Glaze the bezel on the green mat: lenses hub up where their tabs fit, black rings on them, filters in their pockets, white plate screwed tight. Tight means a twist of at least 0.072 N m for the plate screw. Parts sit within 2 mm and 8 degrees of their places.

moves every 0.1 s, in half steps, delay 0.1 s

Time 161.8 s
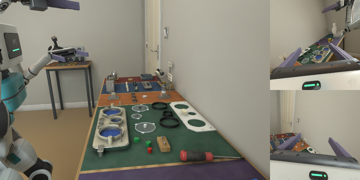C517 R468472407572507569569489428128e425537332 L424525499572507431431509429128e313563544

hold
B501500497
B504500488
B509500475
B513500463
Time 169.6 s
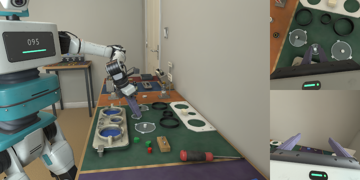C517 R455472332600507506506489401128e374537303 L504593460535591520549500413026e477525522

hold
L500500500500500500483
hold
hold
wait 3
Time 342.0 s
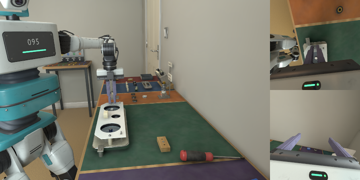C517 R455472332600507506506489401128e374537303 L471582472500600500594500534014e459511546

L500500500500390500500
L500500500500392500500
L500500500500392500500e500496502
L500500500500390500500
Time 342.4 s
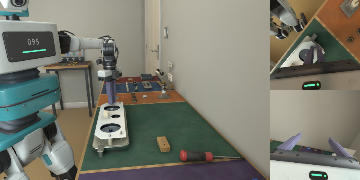C517 R455472332600507506506489401128e374537303 L471582472500600500539500592014e459512546

L500500500500390500500
L500500500500390500500
L500500500500390500500
L500500500500392500500
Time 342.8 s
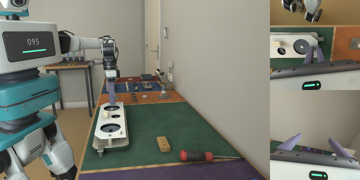C517 R455472332600507506506489401128e374537303 L471582472500600500457500590014e459512546

L500500500498392500500
L500500500500394500500e500494502
L500500500500410500500
L500500498500434500500
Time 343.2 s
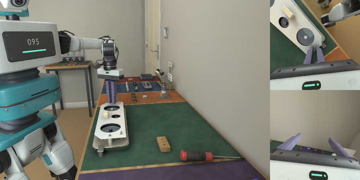C517 R455472332600507506506489401128e374537303 L471582472500600500405500532014e459512546

L500500500500464500500
L500500500500488500500
hold
hold
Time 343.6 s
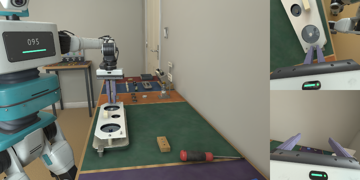C517 R455472332600507506506489401128e374537303 L471582472500600500400500509014e459512546

L500500500500504500486
L500500500500508500500
L500500500500524500500
L500500500500548500500
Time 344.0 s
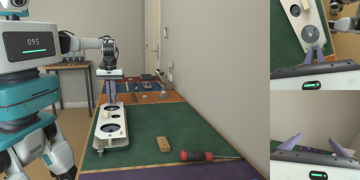C517 R455472332600507506506489401128e374537303 L471582472500600500401500514014e459512546

L502500500500576500500
L502500500498598500500
L502500500498606500500
L502500500500608498500
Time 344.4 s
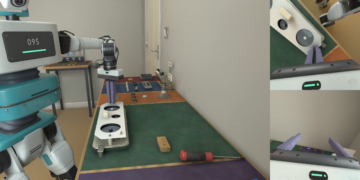C517 R455472332600507506506489401128e374537303 L471582472499600500428500569008e459512546

L502500500500610498500e502496498
L502500500500610500500
L502500500500610500500
L502500500498608500500
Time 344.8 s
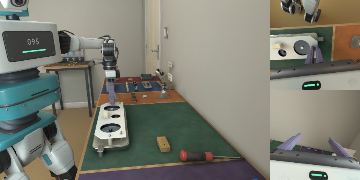C517 R455472332600507506506489401128e374537303 L471582472499600500503500600008e459512546

L502500500498608498500
L502500500500610498500
L502500500500610498500e502494498
L502500500500610500500
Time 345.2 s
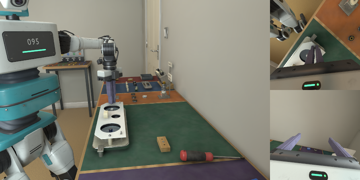C517 R455472332600507506507489401128e374537303 L471582472500600500569500573008e459512546

L502500500500610500500
L502500500500608500500
L502500500500608498500
L502500500498610498500
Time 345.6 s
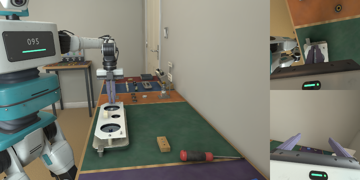C517 R455472332600507506506489401128e374537303 L471582472499600500600501498008e459511546

L502500500498610500500
L502500500500610500500e502490502
L502500500500610498500
L502500500500608498500
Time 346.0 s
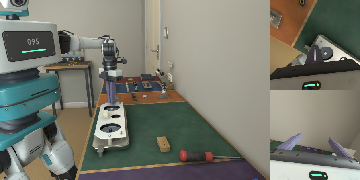C517 R455472332600507506506489401128e374537303 L471582472499600500557501418008e459510546

L502500500500608498500
L502500500498610500500
L502500500498610500500
L502500500500608498500
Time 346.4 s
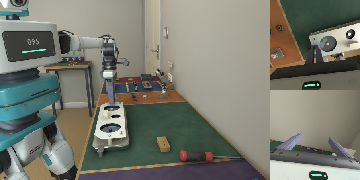C517 R455472332600507506507489401128e374537303 L471582472499600500477500403008e459511546

L502500500500610498500
L502498500500606500500
L502498500500590500500
L502498500500568500500
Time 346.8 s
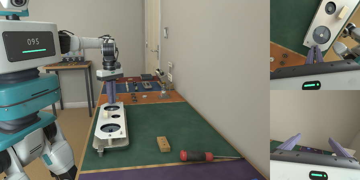C517 R455472332600507506506489401128e374537303 L471582472499600500414500449008e459511546

L502498500500538500500
hold
hold
L502498500500496498510
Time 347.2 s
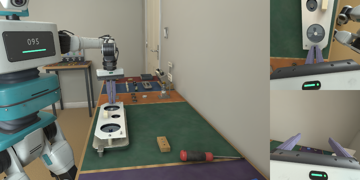C517 R455472332600507506506489401128e374537303 L471582472499600500404499471008e459511546

L502498500500492498506
L502498500500474500500
L502498500500450500500e500494502
L502500500500422500500
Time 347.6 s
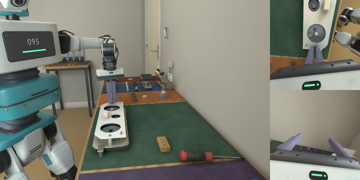C517 R455472332600507506506489401128e374537303 L471582472500600500409500458018e459511546

L500500500500402500500
L498500500500394500500
L498500500500390500500
L500500500500390500500
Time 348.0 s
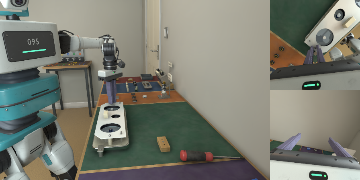C517 R455472332600507506506489401128e374537303 L471582472500600500462500408014e459511546

L500500500500392500500e500496500
L500500500500390500500
L500500500500390500500
L500502502502392500500
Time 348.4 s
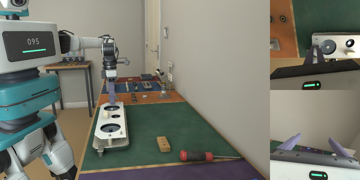C517 R455472332600507506506489401128e374537303 L471582472500600499543500410014e459511547

L500500500502392500500
L500500500500390500500
L500500500500390500500
L500500500500390500500e502492500
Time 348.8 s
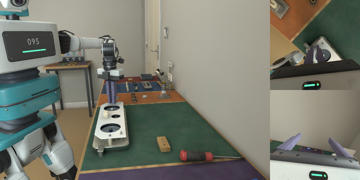C517 R455472332600507506507489401128e374537303 L471582472500600500596500471014e459512546

L500500500500390500500
L500498500500392500500
L498500500500392502500
L500500500500390500500
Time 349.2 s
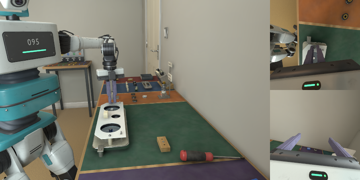C517 R455472332600507506507489401128e374537303 L471582472500600500586500552014e459511546

L500500500500390500500
L500500500500390500500
L500500500500390500500
L500500498500392500500
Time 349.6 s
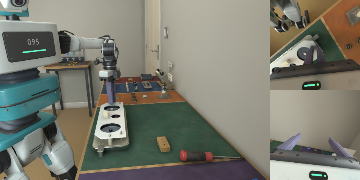C517 R455472332600507506506489401128e374537303 L471582472500600500518500598014e459512546

L500500500500392500500
L500500500500390500500e500498500
L500500500500390500500
L500500500500390500500
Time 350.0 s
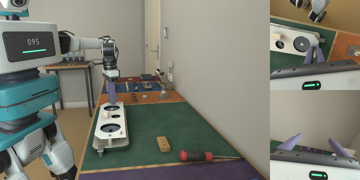C517 R455472332600507506507489401128e374537303 L471582472500600500440500580014e459512546

L500500500500394500500
L500500500500412500500
L500500500500434500500
L500500500500464500500
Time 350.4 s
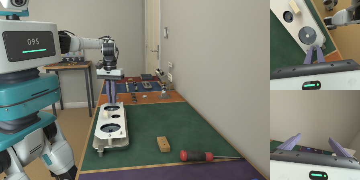C517 R455472332600507506507489401128e374537303 L471582472500600500402500520014e459513546

L500500500500488500500
hold
hold
L500500500500504500486
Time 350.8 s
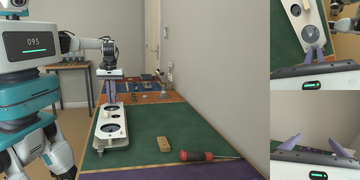C517 R455472332600507506507489401128e374537303 L471582472500600500400500509014e459513546

L500500500500508500500
L500500500500526500500e500490504
L500500500500548500500
L502500500500574500500
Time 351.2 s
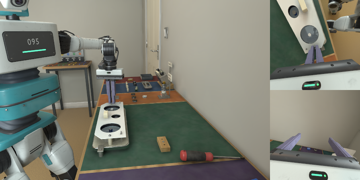C517 R455472332600507506506489401128e374537303 L471582472499600500402499519008e459512546

L502500500498598500500
L502500500498608498500
L502500500500608498500
L502500500500608498500
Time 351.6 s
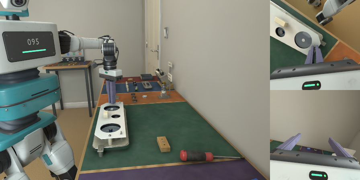C517 R455472332600507506506489401128e374537303 L471582472500600500444500583007e459512546

L502500500500610500500
L502500500500610500500
L502500500500610500500e502494500
L502500500500610498500
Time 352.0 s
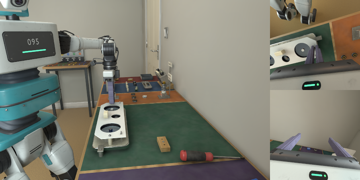C517 R455472332600507506506489401128e374537303 L471582472499600500524500597007e459511546

L502500500500608498500
L502500500500608500500
L502500500500610500500
L502500500500610500500
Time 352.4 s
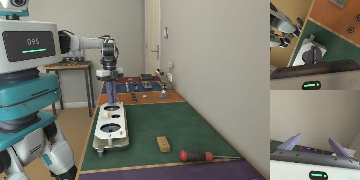C517 R455472332600507506506489401128e374537303 L471582472499600500588501548007e459512546

L502500500498608498500
L502500500498608500500
L502500500500610500500e502490502
L502500500500610498500
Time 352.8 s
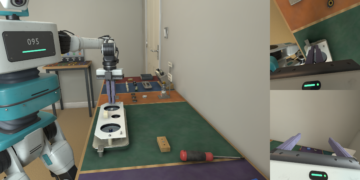C517 R455472332600507506507489401128e374537303 L471582472499600500594501467007e459511546

L502500500500610498500
L502500500500610498500
L502500500498608500500
L502500500498608500500
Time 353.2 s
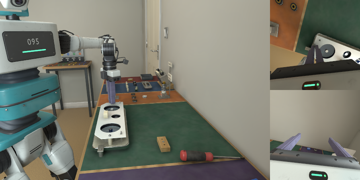C517 R455472332600507506506489401128e374537303 L471582472500600500538500408007e459511546

L502500500500610498500
L502500500500610498500
L502500500500610500500
L502500500500608500500
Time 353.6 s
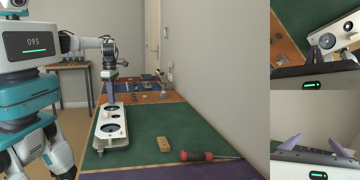C517 R455472332600507506506489401128e374537303 L471582472500600500457500410007e459511546

L502500500498606500500e498494502
L502500500498590500500
L502500500500566500500
L502500500500536500500
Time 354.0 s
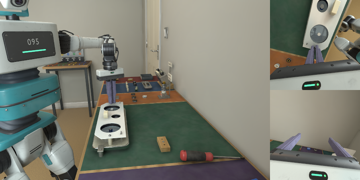C517 R455472332600507506506489401128e374537303 L471582472499600500408499461007e459510546

hold
hold
L502500500500496498510
L502500500500492498507
